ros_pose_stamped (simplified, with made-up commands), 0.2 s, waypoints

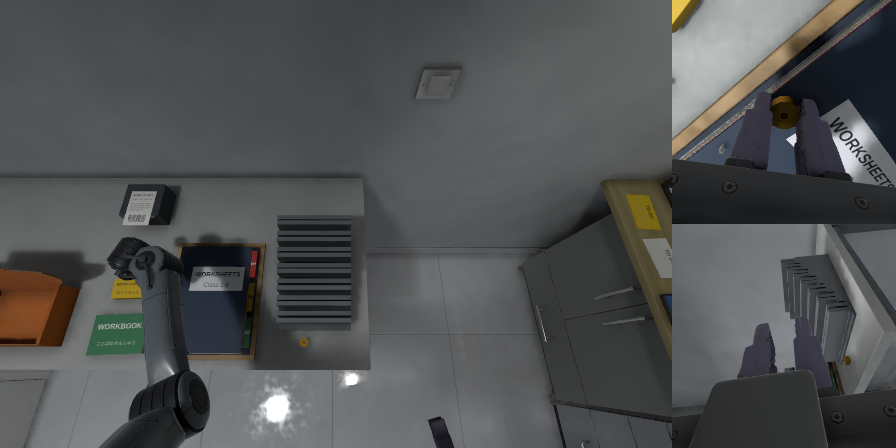R 108 -211 151, 97 25 -3, 0 -10 -99, 20. L 438 448 54, 0 0 -100, 64 -77 0, 23. Base. Head 0 66. Camera 220 0 922, 41 0 -91, 0 -100 0
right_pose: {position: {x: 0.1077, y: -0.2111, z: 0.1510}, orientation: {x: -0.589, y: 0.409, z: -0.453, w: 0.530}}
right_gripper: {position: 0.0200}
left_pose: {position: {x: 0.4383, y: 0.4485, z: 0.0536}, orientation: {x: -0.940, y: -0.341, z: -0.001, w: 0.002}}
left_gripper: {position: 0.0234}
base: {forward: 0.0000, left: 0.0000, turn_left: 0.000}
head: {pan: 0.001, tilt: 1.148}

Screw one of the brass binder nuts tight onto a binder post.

right_pose: {position: {x: 0.1076, y: -0.2112, z: 0.1509}, orientation: {x: -0.587, y: 0.409, z: -0.454, w: 0.531}}
left_pose: {position: {x: 0.4382, y: 0.4490, z: 0.0520}, orientation: {x: -0.942, y: -0.336, z: -0.001, w: 0.001}}
left_gripper: {position: 0.0000}
base: {forward: -0.0001, left: 0.0001, turn_left: 0.000}
